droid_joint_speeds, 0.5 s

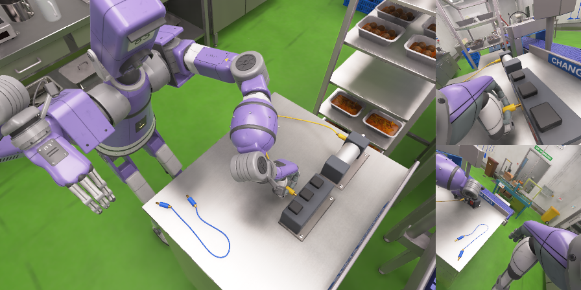R joints 52 114 25 123 -62 90 -140, 300 -294 1313, 0 0 -100, 100 0 0, 96, tips 15 -12 123, 21 106 124, 4 106 125, -13 107 122. L joints 127 7 -105 72 -106 105 -29, 605 63 1079, 31 -2 -95, -7 -100 0, 2, tips 16 -34 106, 18 -57 109, 6 -45 63, -10 -43 56. Torso joints 456. Base. Camera 703 -350 1847, -38 44 -81, 79 62 -3

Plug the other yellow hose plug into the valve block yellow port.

[-0.01, 0.00, 0.00, 0.00, 0.00, 0.00, 0.00, 0.00, 0.000, 0.000, 0.000, 0.000, 0.000, 0.000, 0.000, 0.000, 0.000, 0.000, 0.000, 0.000, -0.02, -0.08, -0.01, -0.19, -0.02, -0.04, -0.11, 1.00, 0.001, -0.010, -0.004, 0.002, 0.009, -0.006, 0.000, 0.000, 0.000, 0.000, 0.000, 0.000, 0.000, 0.000, 0.000, 0.000]
